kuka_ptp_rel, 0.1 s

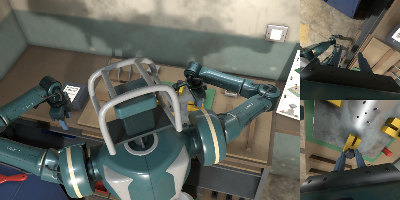R joints 63 63 -67 117 -106 99 -46, 398 -299 106, 1 -11 -99, 99 12 0, 29. L joints 130 63 -122 123 -73 85 128, 366 265 221, 0 0 -100, 96 -27 0, 48. Torso joints 484. Base. Camera -535 24 1280, 65 -8 -76, -22 -97 -9

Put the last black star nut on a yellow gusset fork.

R: PTP_REL {A1 -0.20, A2 -0.62, A3 0.45, A4 -0.88, A5 0.54, A6 1.05, A7 10.85}
R: GRIP(0.0)
L: PTP_REL {A1 0.01, A2 -0.05, A3 0.02, A4 -0.02, A5 0.04, A6 0.02, A7 0.03}
